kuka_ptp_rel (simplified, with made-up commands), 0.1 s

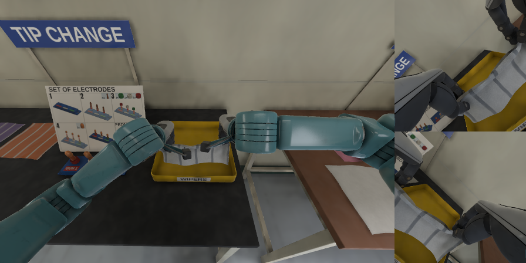R joints 89 33 -82 129 37 -99 89, 476 -86 198, 20 0 -98, 98 0 20, 0, tips 15 41 123, 22 50 126, 6 50 124. L joints 52 20 -49 129 10 -110 55, 476 91 174, 20 0 -98, -98 0 -20, 0, tips 15 -31 124, 22 -45 124, 4 -46 124. Torso joints 296. Base. Head 0 43. Camera 155 0 537, 73 0 -68, 0 -100 0

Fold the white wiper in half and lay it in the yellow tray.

R: PTP_REL {A1 -0.28, A2 -0.02, A3 -0.27, A4 -0.99, A5 -0.99, A6 0.95, A7 -0.51}
L: PTP_REL {A1 -0.07, A2 0.22, A3 -0.10, A4 -1.00, A5 -0.46, A6 1.51, A7 -0.20}
